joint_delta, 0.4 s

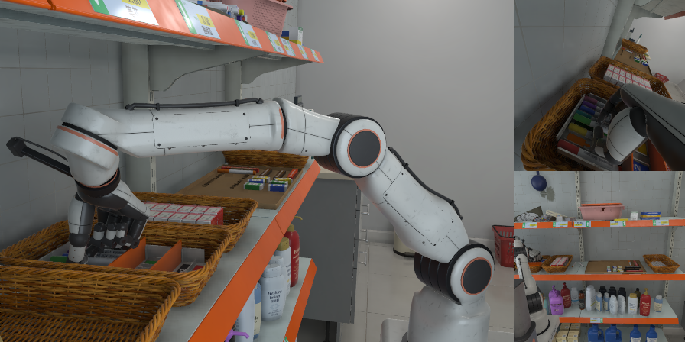R joints -35 39 52 -79 119 86, 701 259 25, 28 2 -96, 4 -100 0, 0, tips 24 52 155, 26 80 157, 10 62 95, -14 59 84, -30 57 76. Torso joints 404. Base. Camera 227 1009 357, 22 -96 -19, -97 -23 1

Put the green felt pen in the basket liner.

R500500500500500500503t500496500i499505500m500500502r500500503l500500502
